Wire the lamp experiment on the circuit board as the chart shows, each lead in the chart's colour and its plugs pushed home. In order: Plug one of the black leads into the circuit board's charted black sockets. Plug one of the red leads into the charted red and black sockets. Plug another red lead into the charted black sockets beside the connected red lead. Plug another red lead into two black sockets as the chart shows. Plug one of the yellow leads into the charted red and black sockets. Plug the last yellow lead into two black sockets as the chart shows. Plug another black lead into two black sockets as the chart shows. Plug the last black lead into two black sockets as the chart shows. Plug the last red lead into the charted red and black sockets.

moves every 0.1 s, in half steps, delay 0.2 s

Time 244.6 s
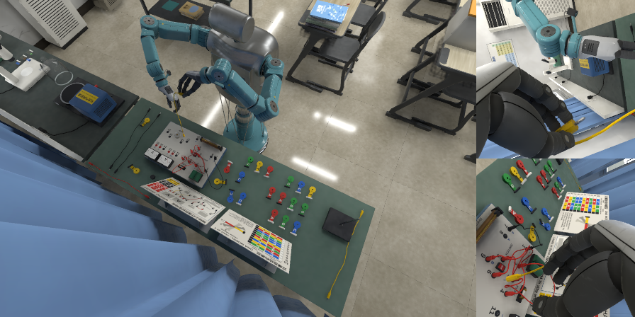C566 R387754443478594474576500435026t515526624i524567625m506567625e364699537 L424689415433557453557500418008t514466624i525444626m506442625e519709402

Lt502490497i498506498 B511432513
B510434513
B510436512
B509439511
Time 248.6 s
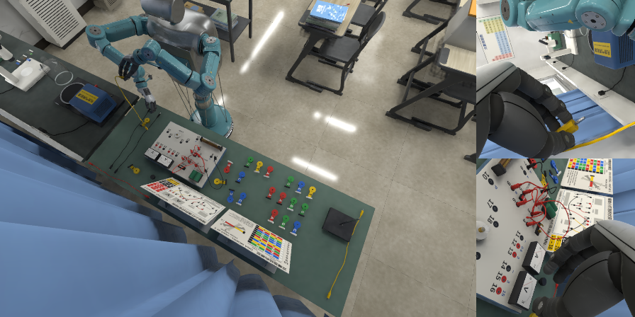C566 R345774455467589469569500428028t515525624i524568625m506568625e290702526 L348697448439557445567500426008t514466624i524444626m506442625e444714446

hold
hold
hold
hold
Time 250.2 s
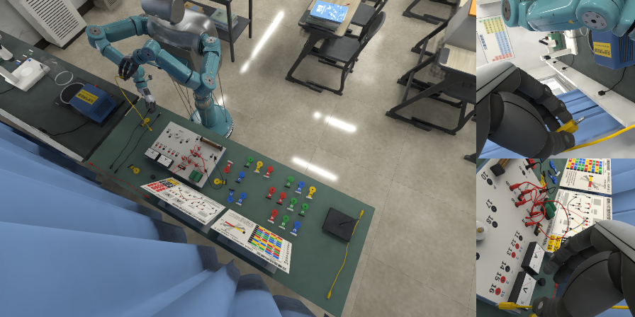C566 R345774455467589468569500428028t515525624i524568625m506568625e289703526 L348697448439557445567500425008t514466624i524444626m506442625e444714446

Lt503490498i498507498m500505498
hold
hold
hold
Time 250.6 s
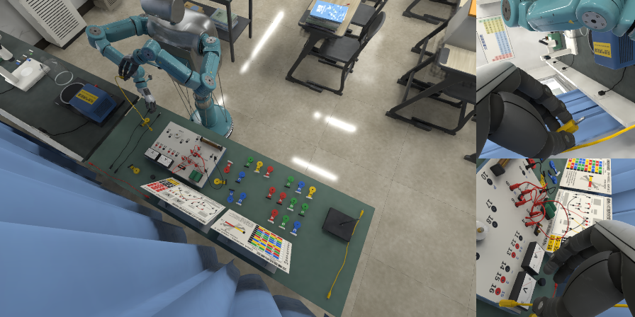C566 R345774455467589468569500428028t515525624i524568625m506568625e289703526 L348697448439557445567500425008t515467625i524444626m506443625e444714446

hold
hold
hold
hold
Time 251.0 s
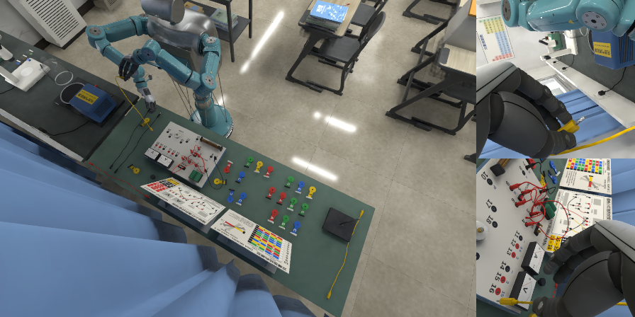C566 R345774455467589468569500428028t515525624i524568625m506568625e289703526 L348697448439557445567500425008t515467625i524444626m506443625e444714446

hold
hold
Lt501489497m500503499
hold
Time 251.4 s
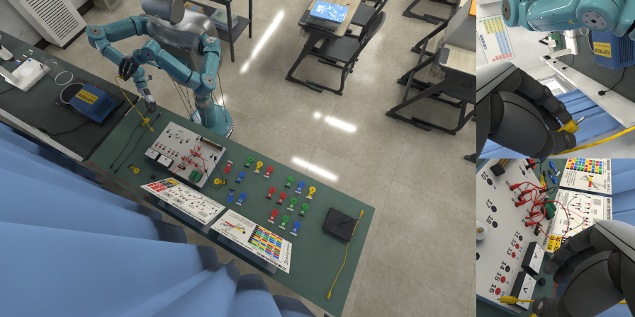C566 R345774455467589468569500428028t515525624i524568625m506568625e289703526 L348697448439557445567500425008t515467625i524444626m506443625e444714446

hold
hold
hold
hold
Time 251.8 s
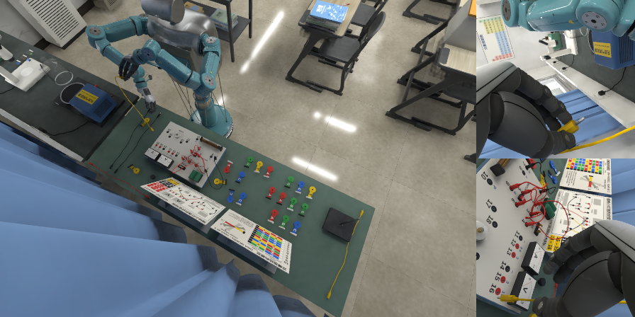C566 R345774455467589468569500428028t515525624i524568625m506568625e289703526 L348697448439557445567500425008t515467625i524444626m507443625e444714446

hold
hold
R501512496500498500500
R499530490500494500500
R497558479500488500500
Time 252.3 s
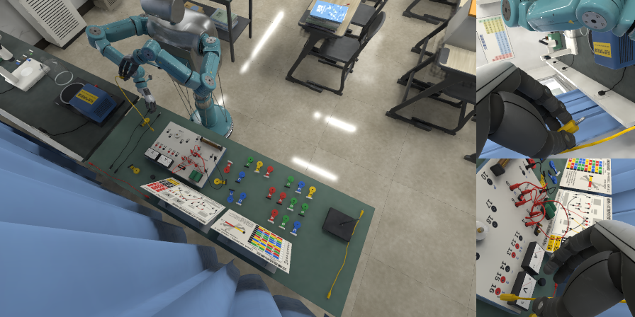C566 R345774455467589468569500428028t515525624i524568625m506568625e289703526 L348697448439557445567500425008t515467625i524444626m507443625e444714446

R494578471500484500500e507546481
R489582464500486500500
R483576461500488500500 L500500500
R479560463500492500500
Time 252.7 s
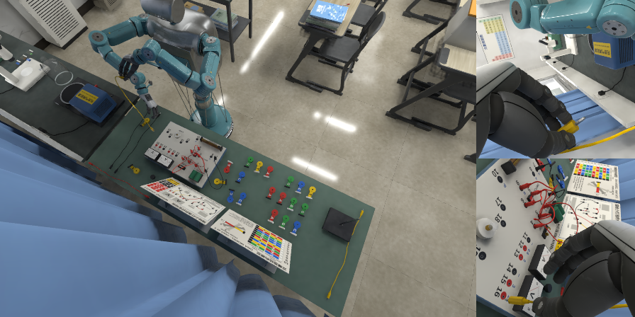C566 R345785451470589466575500433028t515525624i524568625m506568625e290710523 L348697448439557445567500425008t515467625i524444626m507443625e444714446

R476538467
R483522476
R488514486
R495506493
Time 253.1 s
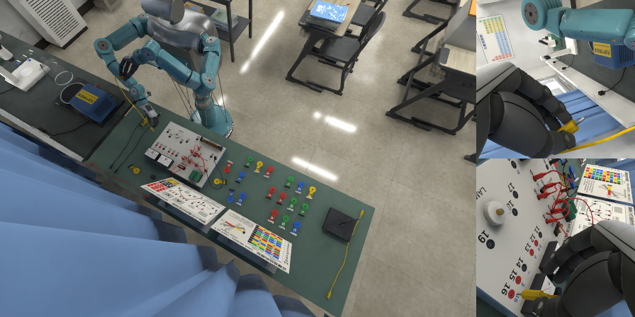C566 R340798443472589465578500438028t515525624i524568625m506568625e293717520 L348697448439557445567500426008t515467625i524444626m507443625e444714446

hold
hold
hold
R498508498t500505500i500496500m500496500
R499516496
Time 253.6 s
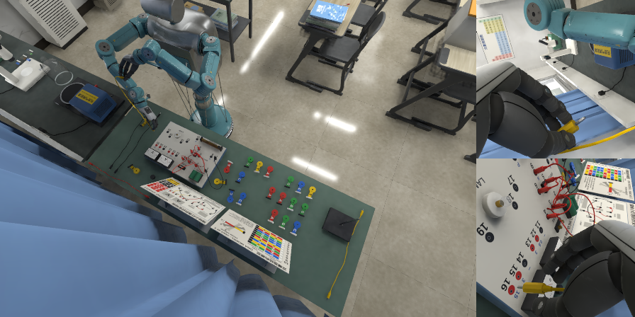C566 R339800441472589465578500438028t515525624i524568625m506568625e294718519 L348697448439557445567500425008t515467625i524444626m507443625e444714446

R501518496t500505500m500496500
R501514496t500504500i500496500m500496500
Rt500504500m500496500
Rt500504500i500496500m500496500
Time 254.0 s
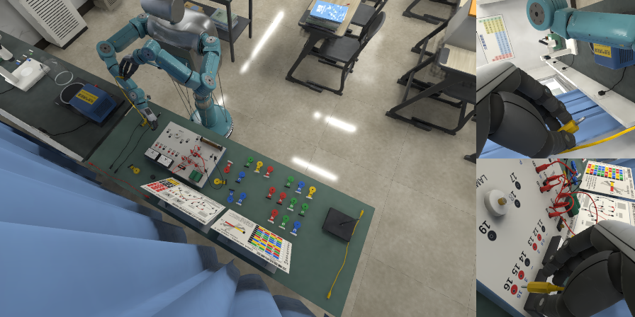C566 R339803440472589465578500438020t515530624i524565625m506564625e294721518 L348697448439557445567500425008t515467625i524444626m507443625e444714446

Rt500504500i500496500m500496500
Rt500504500i500496500m500496500
Rt500504500i500496500m500496500
Rt500499500i500496500m500501500
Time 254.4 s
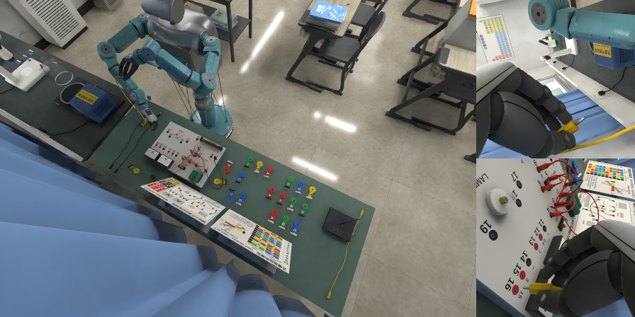C566 R339803440472589465578500438011t515534624i524561625m506560625e295721518 L348697448439557445567500425008t515467625i524444626m507443625e444714446

Ri500496501
Ri500496500
Ri500495500
Rt500505499i499498499m500498499
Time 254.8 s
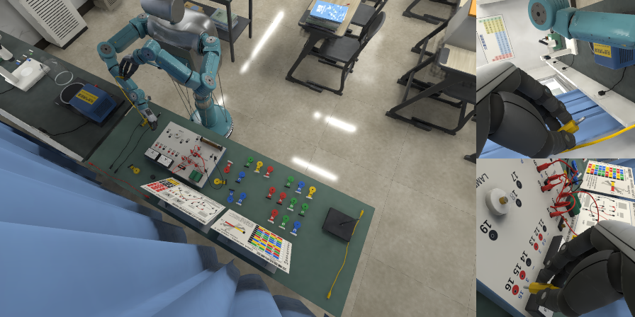C566 R339803440472589465578500438009t516534625i524556626m507560625e295721518 L348697448439557445567500425008t515467625i524444626m507443625e444714446

Rt500509498i499498499m500496499
Rt500506500i500498500m500495500
Rt500501500i500498500m500499500 Lt501490497i499506498
Rt500504498i499496499m499497498
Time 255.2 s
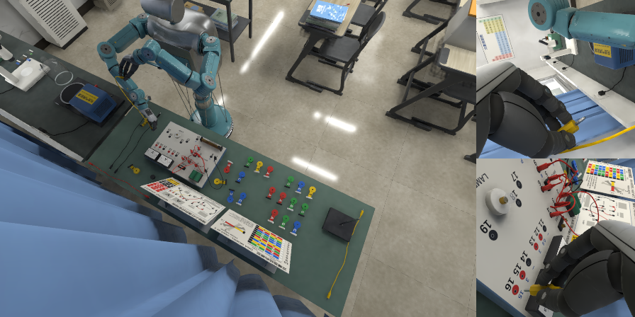C566 R339803440472589465578500438005t516536624i524552625m507559625e295721518 L348697448439557445567500425008t515467625i524444626m507443625e444714446

Rt500510496i498496498m499495497
hold
Ri499497499m500495498
hold
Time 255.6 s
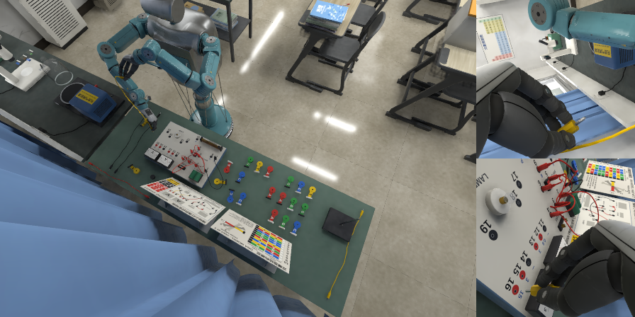C566 R339803440472589465578500438002t516537624i523550625m506559625e295721518 L348697448439557445567500425008t515467625i524444626m507443625e444714446

hold
Ri500498499
hold
hold
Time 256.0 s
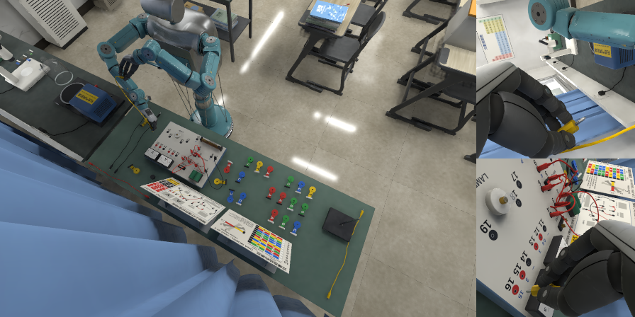C566 R339803440472589465578500438002t516537624i523549625m506559625e295721518 L348697448439557445567500425008t515467625i524444626m507443625e444714446

hold
Rt500504499i500499500m500497499
Rt500499500i499500500m500499500
Ri500501500m500501500
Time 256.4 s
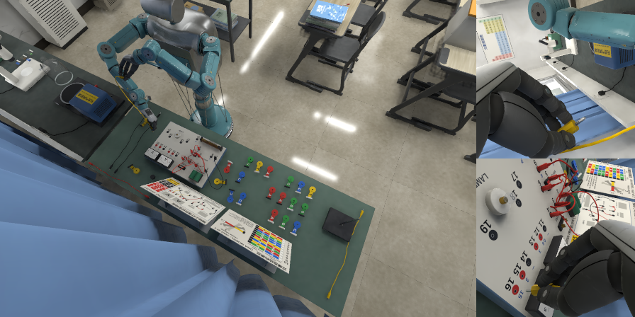C566 R339803440472589465578500438001t516538624i523549624m506559625e295721518 L348697448439557445567500425008t515467625i524444626m507443625e444714446

Rt500498500i500502500m500502500
Rt500498500i501503500m500503500
Rt500497500i500504500m500503500
Rt500492500i500512500m500508500
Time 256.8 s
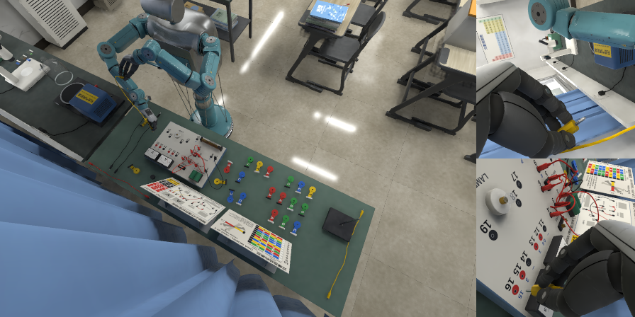C566 R339803440472589465578500438005t516535624i523550624m506561625e295721518 L348697448439557445567500425008t515467625i524444626m507443625e444714446

Rt500490500i500513501m500509500
Ri501515501m500506500
Rm500502500
hold
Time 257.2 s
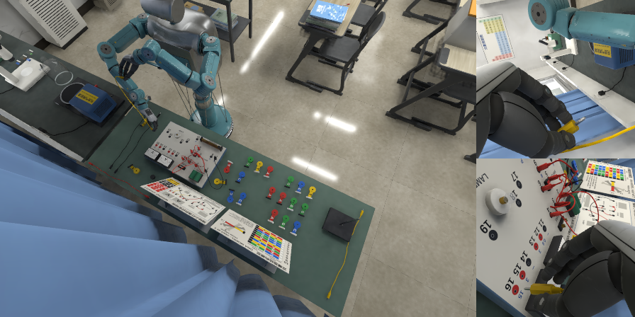C566 R339803440472589465578500438023t516527624i523562625m506569625e295721518 L348697448439557445567500425008t515467625i524444626m507443625e444714446

Ri500502500
hold
R500498500
R500496502
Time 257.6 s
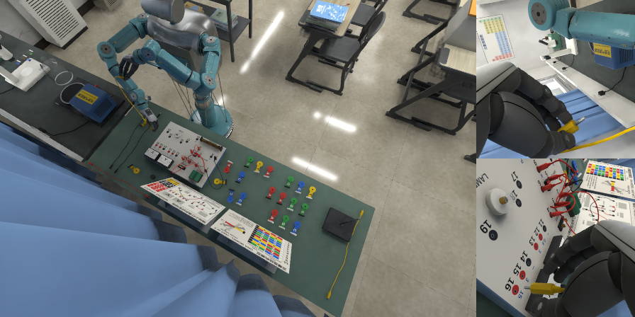C566 R339803440472589465578500438030t515524624i524569625m506570625e295721518 L348697448439557445567500425008t515467625i524444626m507443625e444714446

R502492502
R504488503
R503486505
R501490504
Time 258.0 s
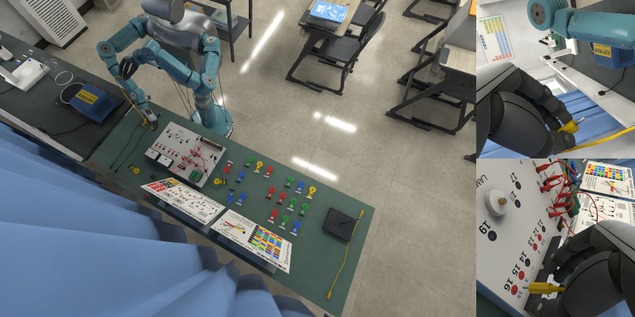C566 R339802440472589465578500438030t515524624i524569625m506570625e294721518 L348697448439557445567500425008t515467625i524444626m507443625e444714446

hold
hold
hold
hold
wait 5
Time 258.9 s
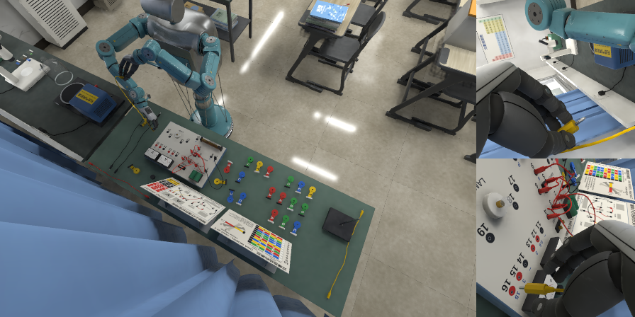C566 R339800441472589465578500438030t515524624i524569625m506570625e294719519 L348697448439557445567500425008t515467625i524444626m507443625e444714446

hold
R499510494t500504500i500496500m500495500
R497518490
R497518490t500504500i500495500m500495500
R499514492t500504500i500495500m500495500
R501508496i500495500m500495500
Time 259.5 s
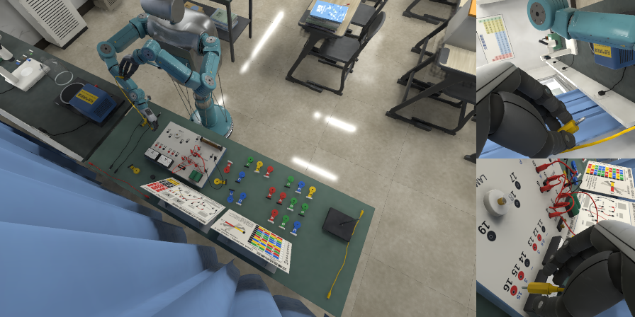C566 R339803439472589465578500438023t516527624i524566625m506566625e295721518 L348697448439557445567500425008t515467625i524444626m507443625e444714446

R500502498t499503500i500495500m500495500
Rt499503500i500495500m500494500
Rt500504500i500495500m500495500
Rt500504500i500495500m500494500
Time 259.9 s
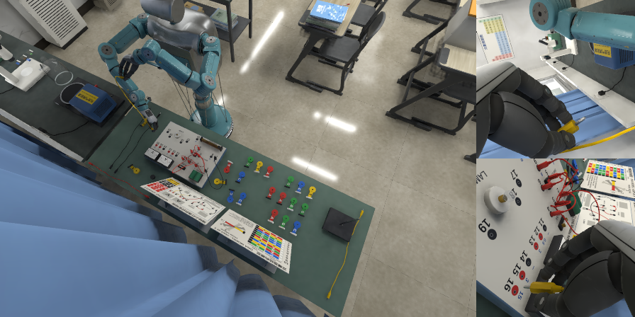C566 R339804438472589465578500438014t515531624i524560625m506560626e296722517 L348697448439557445567500425008t515467625i524444626m507443625e444714446

Rt500504500i500495500m500494500
Rt500499500i500494500m500499499
Rt500503499i499498499m500498498
Rt501508497i499498498m500497497
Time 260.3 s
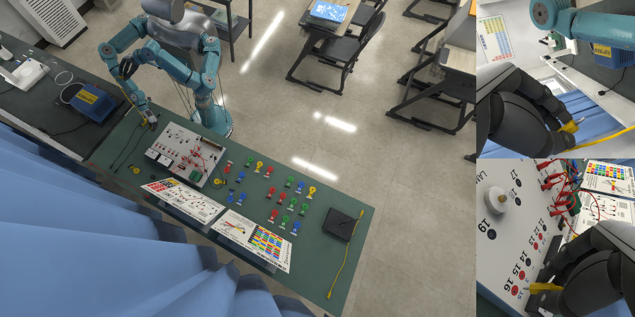C566 R339804438472589465578500438007t515533625i524555626m506555626e296722517 L348697448439557445567500425008t515467625i524444626m507443625e444714446

Rt502513496i498498498m500495498
Rt501509498i499498499m500497499
Rt501507498
Ri499496499
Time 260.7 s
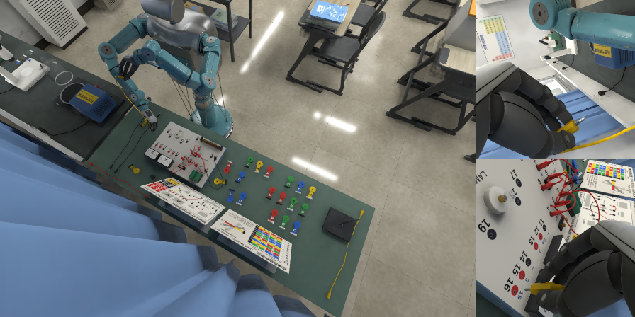C566 R339804438472589465578500438006t515534624i524555625m507554625e296722517 L348697448439557445567500425008t515467625i524444626m507443625e444714446

hold
Rt500507498
hold
Rt500508498i499496498
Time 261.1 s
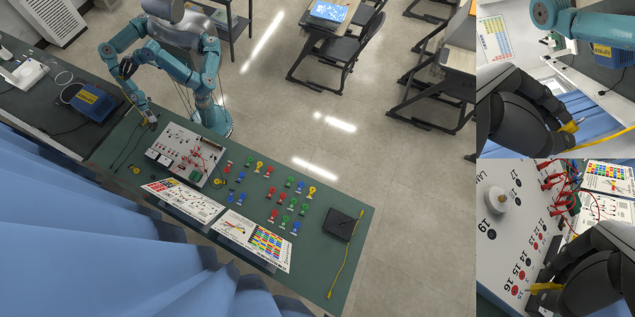C566 R339804438472589465578500438006t516534624i524555626m507555625e296722517 L348697448439557445567500425008t515467625i524444626m507443625e444714446

R497492504m499496498 L502510498
R495480507500498500500 L506522497
R488458515 L513546492
R481434524500496500500e481430524 L520574485
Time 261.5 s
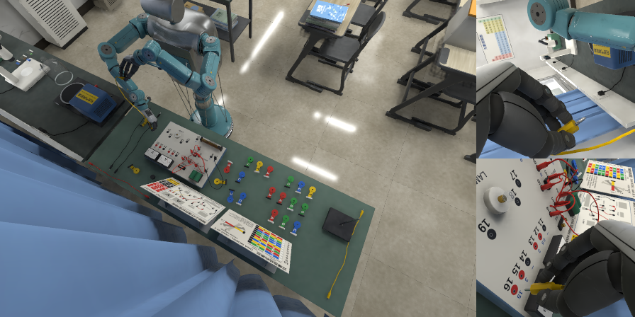C566 R339803439472589465578500438006t515534624i524555625m506555625e295722518 L348698448439557445567500425008t515467625i524444626m507443625e444714446

R475412533500496500500t501509498e483404534 L525596479
R471398536500496500500t501509497i499495498m500496498e477402549 L529610478
R470390540502496500500e469420562 L531616480
R470390542502496500500e464442570 L531620480
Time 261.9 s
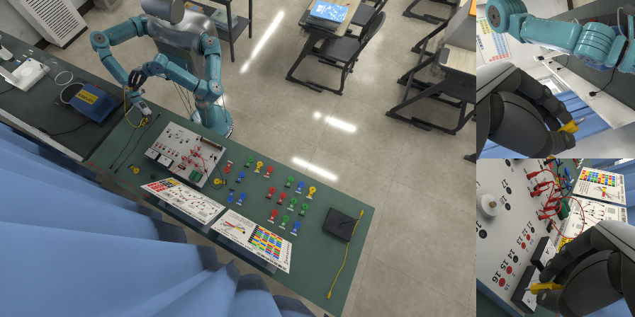C566 R334787444473589463580500440005t515535624i524555625m506555625e291708523 L353715445439557445567500426008t514467625i524444626m507443625e452725445

R470390540502494500500e468452570 L525618481
R471390538502494500500 L517616482500500498500
R478388531 L502612488
R487390522500496500500 L486610496
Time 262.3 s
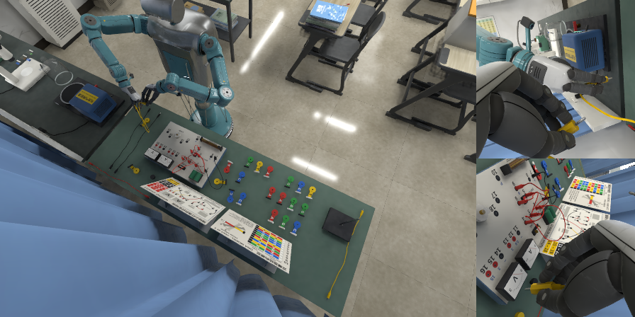C566 R328763453474589462582500443005t515535624i524555625m506554625e284694537 L358741440439557445567500425008t515467625i524444626m507443625e465741449

R499394508e502472527 L475608503
R509396491e518466504 L469606504
R521396481e526466489 L467604506
R525396477e531468480 L465604505
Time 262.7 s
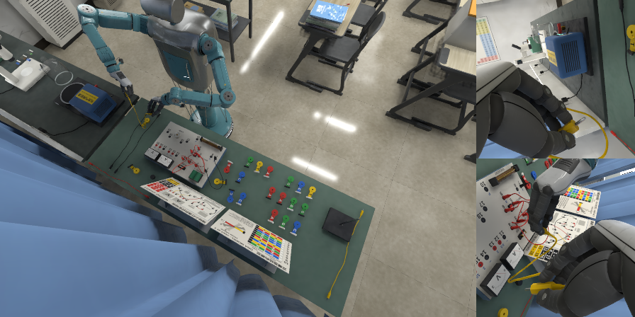C566 R326740456475589462584500445005t515535624i524555625m506554625e281688548 L355765440439558445567500425008t515467625i524444626m507443625e468752454

R526398475e537468477 L467598506
R526398473500500500500e542468473 L471588506
R526406475e542472473 L479564503
R523418479e539474477 L488540502
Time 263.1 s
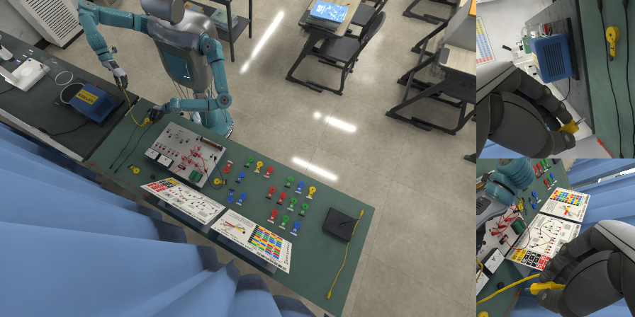C566 R331718451475589462584500445005t515535624i524555625m506554625e288681544 L348787441439558445567500425008t515467625i524444626m507443625e462762458

R516440486e531482482 L494520503
R509460491e522488489 L498508502
R505480495e511494493
Re504498499
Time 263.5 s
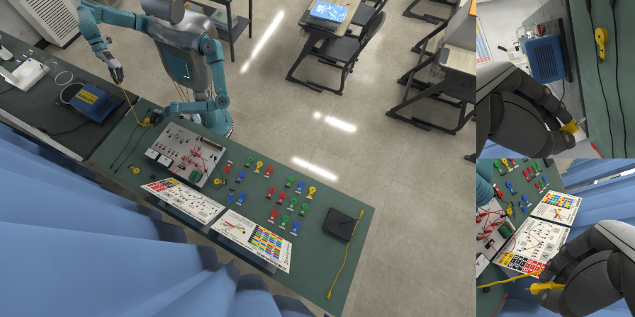C566 R335702448475589462584500445005t515535624i524555625m506554625e296676539 L345795441439557445567500425008t515467625i524444626m507443625e459767460

hold
hold
hold
hold
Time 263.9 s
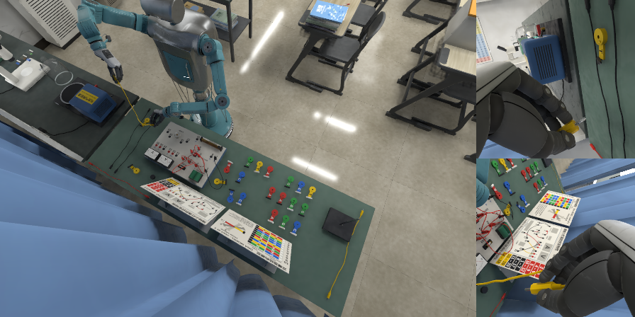C566 R336700447475589462584500445005t515535624i524555625m506554625e298675539 L345795441439558445567500426008t515467625i524444626m507443625e459767460

Lt501493499i500503499m499502499
Lt500498500i500501500m500501500
Lt500501500i500499500m500499500
Lt500501500i499498500m500498500
Lt500502500i499498500m500498500
Lt500503500i500496500m500496500
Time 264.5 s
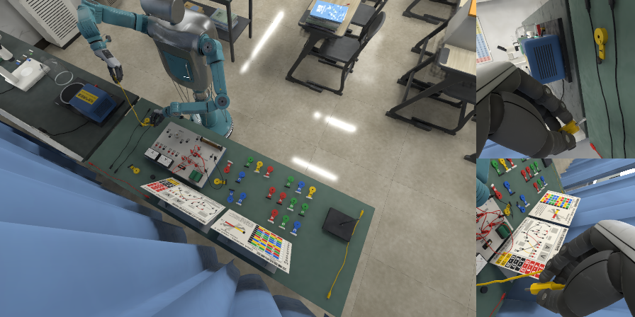C566 R336700447475589462584500445005t515535624i524555625m506554625e298675539 L345795441439558445567500426010t514468625i524444626m506442625e459767460

Lt500507499i500490499m500492500
Lt501508499i500489499m500490500
Lt501505499m500493500
hold
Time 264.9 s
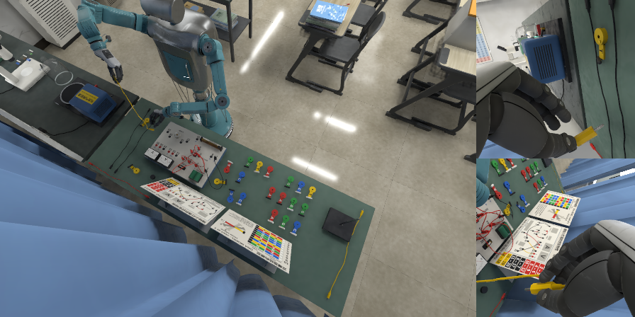C566 R336700447475589462584500445005t515535624i524555625m506554625e298675539 L345795441439558445567500426017t514471625i524439626m506438625e459767460

Lm500499500
hold
hold
hold
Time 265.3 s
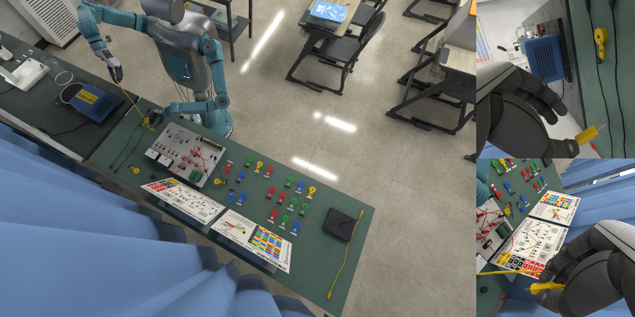C566 R336700447475589462584500445005t515535624i524555625m506554625e298675539 L345795441439558445567500426029t515475624i523431625m506431625e459767460

hold
L502498502
L504496503
L507494505
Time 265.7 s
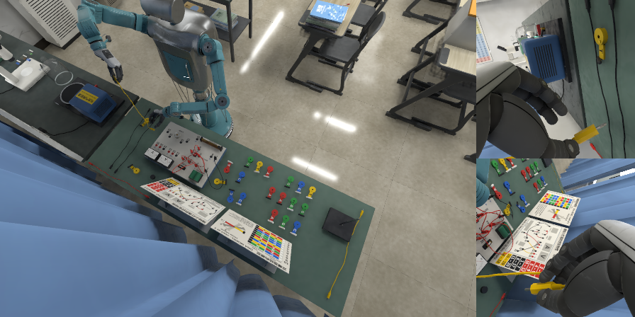C566 R336700447475589462584500445005t515535624i524555625m506554625e298675539 L345795441439558445567500426030t515476624i523431625m506431625e459767460

L513488512
L522478519502498500500
L530470528504494499500
L536462535511484493500
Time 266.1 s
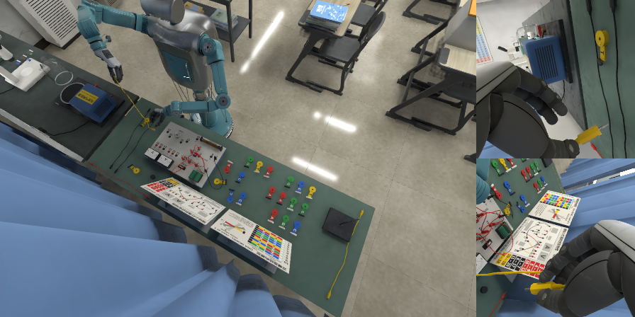C566 R336700447475589462584500445005t515535624i524555625m506554625e298675539 L347793443439558445567500426030t515476624i523431625m506431625e461767460

L537458539518474488500
L530454534524464487500
L517452526528458486500
L496454514528456484500
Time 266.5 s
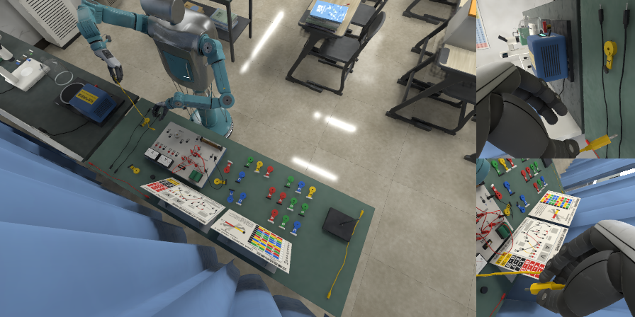C566 R336700447475589462584500445005t515535624i524555625m506554625e298675539 L355786450448564444575502434030t515476624i523431625m506431625e466767462

L479456503529456482500
R498500500 L470460496528458484500
L472466496524464485500
L480476497517474490500
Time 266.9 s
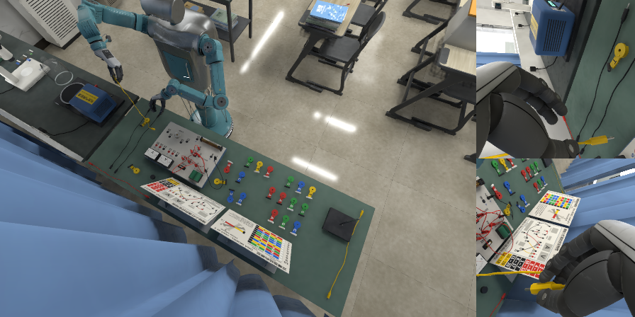C566 R336700447475589462584500445005t515535624i524555625m506554625e298675539 L356776453475581447592503461030t515476624i523431625m506431625e453767460

L488486498511484495500
hold
L498498500
L500500500500500500500
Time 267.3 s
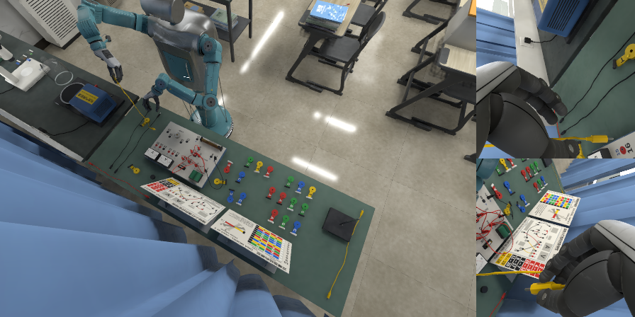C566 R336700447475589462584500445005t515535624i524555625m506554625e298675539 L352771453491589455598500482030t515476624i523431625m506431625e440764458

L500500500
L498504498t500499500
L495516495500502500500t500495499i500502499m500502499
L489534488500508500500t500499500i501500500m500501500
L481560479500512500500t500497500i500501500m500502500
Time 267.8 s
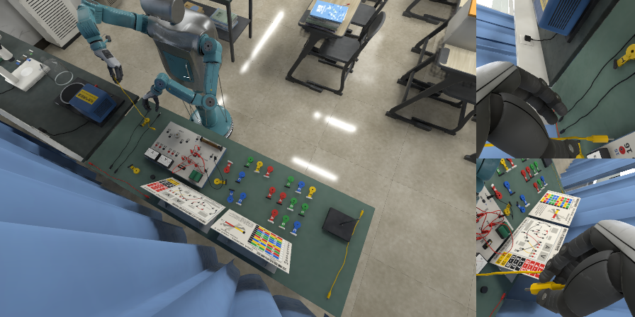C566 R336700447475589462584500445005t515535624i524555625m506554625e298675539 L352771453492589455598500482030t515476624i523431625m506431625e439764458

L472576472500516500500t501494499i500502500m500503499
L470578466500516500500t500502500i500500501m500499500
L473570460500512500500t500503500m500499500
L479554459i500499500m500498501
